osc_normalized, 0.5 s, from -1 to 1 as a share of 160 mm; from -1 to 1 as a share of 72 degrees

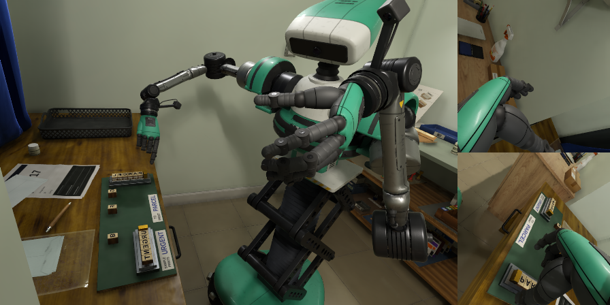R 424 -389 874, 11 -6 -99, 35 94 -2, 55, tips 15 -1 125, 15 95 126, 7 43 73, -10 40 65, -22 39 59. L 569 236 1246, 72 -64 -26, -59 -77 25, 96, tips 15 12 123, 21 -106 124, 4 -106 125, -13 -107 122, -28 -104 102. Base. Camera 825 443 1364, -62 -65 -45, -76 64 12

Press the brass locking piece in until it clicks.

[-0.123, 0.057, 0.254, -0.039, -0.096, 0.003, -0.30, -0.005, -0.007, 0.000, 0.000, 0.000, 0.000, 0.000, 0.000, 0.000, 0.000, 0.000, 0.000, 0.000, 0.000, 0.000, 0.000, 0.000, 0.000, 0.000, 0.000, 0.000, -1.00, 0.000, 0.000, 0.000, 0.000, 0.000, 0.000, 0.000, 0.000, 0.000, 0.000, 0.000, 0.000, 0.000, 0.000, 0.000, 0.000, 0.000, 0.000]
